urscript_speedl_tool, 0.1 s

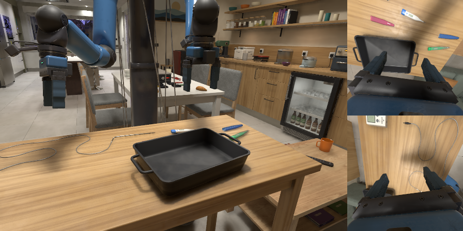R -331 170 553, -1 97 -25, -67 18 72, 94. L 93 133 669, 1 100 0, 90 -1 44, 94. Base. Camera 352, 1 34 94, 100 -3 0

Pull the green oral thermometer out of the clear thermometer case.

speedl(in_tool([0.000, 0.000, 0.000, 0.00, 0.00, 0.00]), a=5) # right
rq_move(0) # right
speedl(in_tool([0.000, 0.000, 0.000, 0.00, 0.00, 0.00]), a=5) # left
rq_move(0) # left
set_base([0.001, 0.006, 0.00])
